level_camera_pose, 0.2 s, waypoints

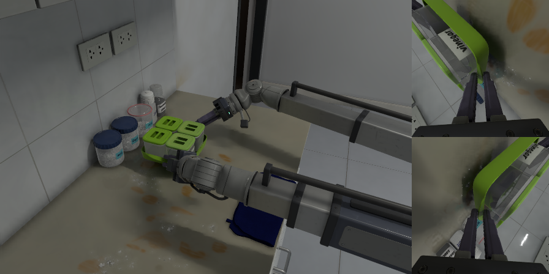R -38 571 883, -86 45 -24, -27 -80 -54, 10. L -107 571 705, -48 45 75, -15 80 -58, 11. Camera 639, 0 57 82, 100 -1 0
R491643471414545476473420446010 L473643426452545575485580442011

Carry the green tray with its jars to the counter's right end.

R506643491414545475473420447008 L489643447451545575485580443008
